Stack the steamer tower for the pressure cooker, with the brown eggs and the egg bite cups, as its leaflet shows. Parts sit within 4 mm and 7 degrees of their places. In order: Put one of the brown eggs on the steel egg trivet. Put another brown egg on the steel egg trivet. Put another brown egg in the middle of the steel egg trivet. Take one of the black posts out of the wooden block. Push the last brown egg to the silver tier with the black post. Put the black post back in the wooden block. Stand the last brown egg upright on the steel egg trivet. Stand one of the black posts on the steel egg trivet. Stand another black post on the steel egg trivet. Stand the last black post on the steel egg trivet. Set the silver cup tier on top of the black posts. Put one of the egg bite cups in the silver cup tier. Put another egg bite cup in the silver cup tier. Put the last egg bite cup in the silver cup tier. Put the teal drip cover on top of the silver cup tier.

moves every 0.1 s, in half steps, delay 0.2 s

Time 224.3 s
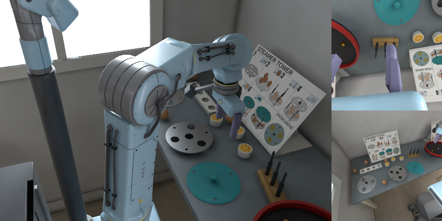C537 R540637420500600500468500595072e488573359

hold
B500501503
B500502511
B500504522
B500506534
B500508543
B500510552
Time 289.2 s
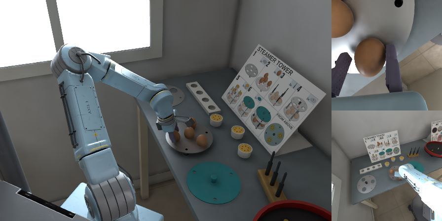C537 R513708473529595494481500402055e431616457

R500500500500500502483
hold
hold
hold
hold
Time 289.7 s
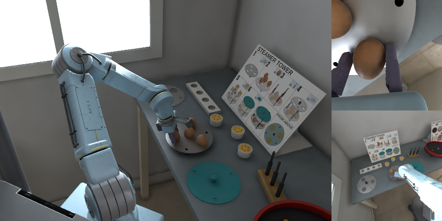C537 R512709474529596494481500402046e431616457

hold
R500488498500500500495
R500476500
R498476502506502510500
R498486502509500523500
R500492500512500529500
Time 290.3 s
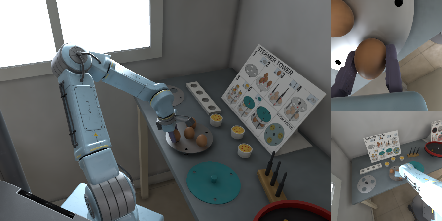C537 R512705474528596495481500402040e432613455

R500496502515500532500
R497496503515500534500
R500496502515498534500
R500498502515498534500
R500498500512498529500e564488496
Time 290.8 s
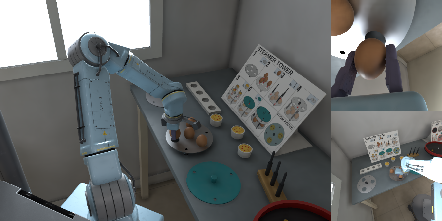C537 R512704474499600507480507402040e453601451

R500498500509498523500
R500498500507498514500
R500498500505500507500
R500498500
R500500500500500500500
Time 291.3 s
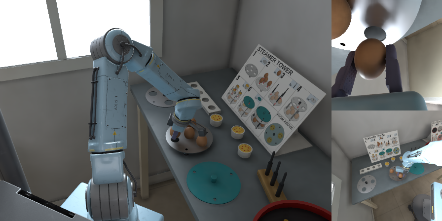C537 R512703474478596516480512403040e464599450

hold
R500502500
R500510500
R500520498502500500500
R500522498
R500520500
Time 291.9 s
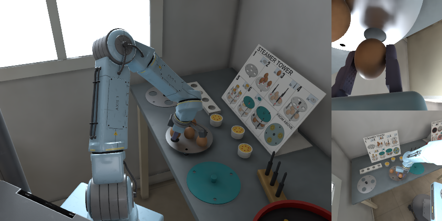C537 R512705474478596517480512403040e465600451

R500516502
R500512500
hold
hold
R500500500
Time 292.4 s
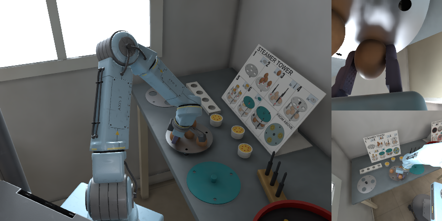C537 R512709474478596517480513403040e466602454

hold
hold
hold
R500500500500500500511
hold
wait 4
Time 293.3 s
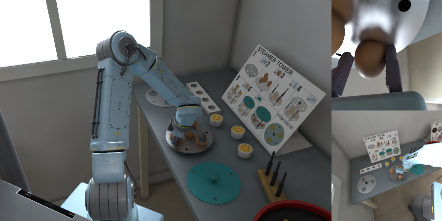C537 R512709474478596517480513403052e466602454

R500500498
R499498496
R499488496
R500470498
R500444500e482470469
R505424497498502498500e477462456
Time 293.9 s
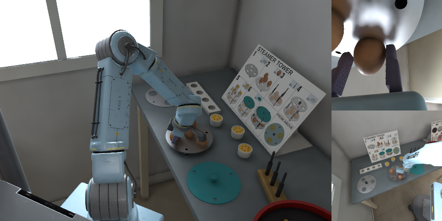C537 R512707473478596517480513403052e466601453

R530426484497508495500e489466457
R558436470496516491500e503476468
R578452462492520488500
R586466456490522488480
R595476452489526485500
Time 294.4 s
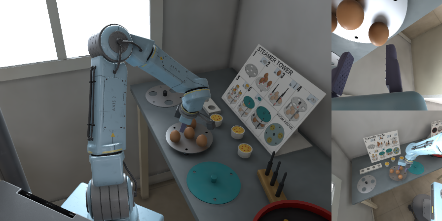C537 R523688468486598516471511405052e464592442

R593482451489526485500
R595486452489526485500
R595488452489526487500
R593490451487526487500
R593490451487526487500
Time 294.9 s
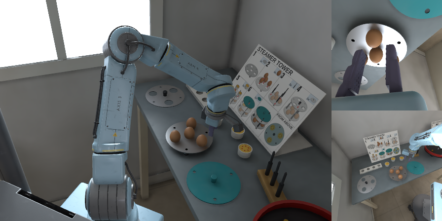C537 R549683454501600507449507414032e474596447

R593490449484526488500e552540532
R594490447484526488500
R593494451486524491500
R591492449486522491500
R589494452488520491500
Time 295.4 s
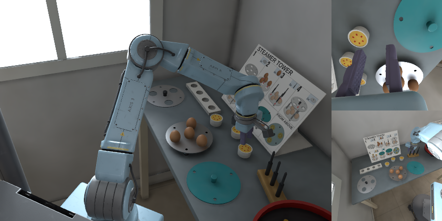C537 R572680442511599493432503427032e486605453

R581494457489518493500
R561496466493512496500
R538496478495508497500
R519498490
hold
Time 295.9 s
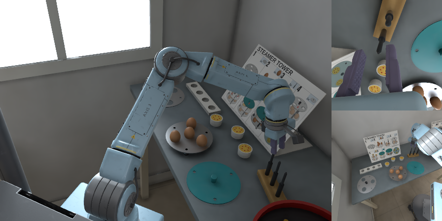C537 R593679430515597481420500440032e506615454

hold
hold
hold
R501516504
R502532511
R499546514
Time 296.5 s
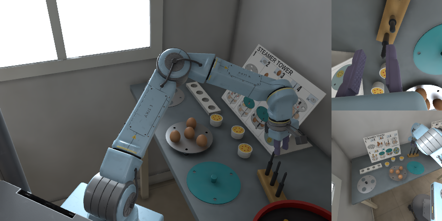C537 R594680430515597480420500440032e507616454

R493548513
R495544511
R498536510
R499524506
R499516504
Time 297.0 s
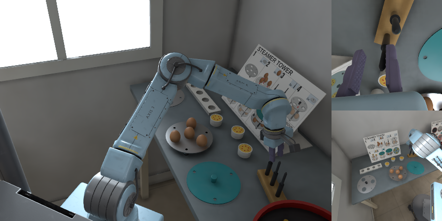C537 R594691433515597480420500440032e508621458

R500508502
hold
hold
R500500500500500500468
hold
hold
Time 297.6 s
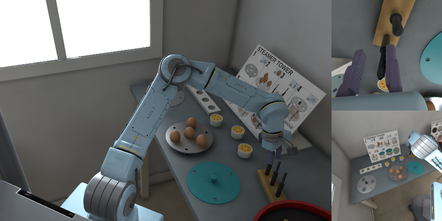C537 R593694433515597480420500440032e508623459

hold
hold
hold
hold
hold
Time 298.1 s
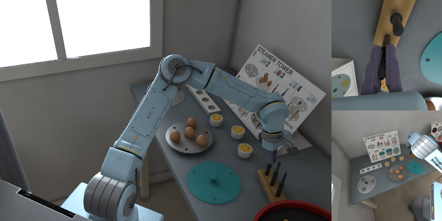C537 R593694433515597480420500440007e508623459

R500486500
R500472502500502500500
R491454512500506500500
R478444524500512500500
R459452546500520500500
R442470565500526500500
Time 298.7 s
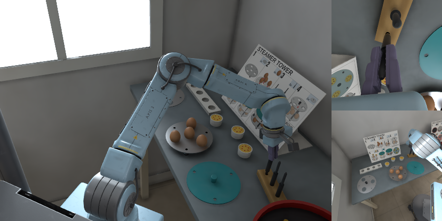C537 R593688434515597480419500442007e506620458

R434488575500530502500
R432494577500534502500
R434500575500534500500
R434504575500536500500
R436506574500536500500
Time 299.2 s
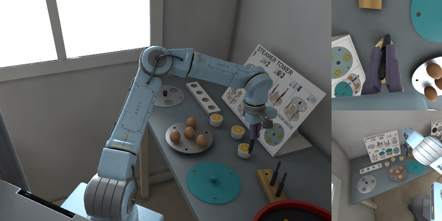C537 R576680454508597477406500467007e489618464

R436508574500534502500
R432510577500534502500
R434512573500534500500
R436518574502532500500
R442520569502528500500
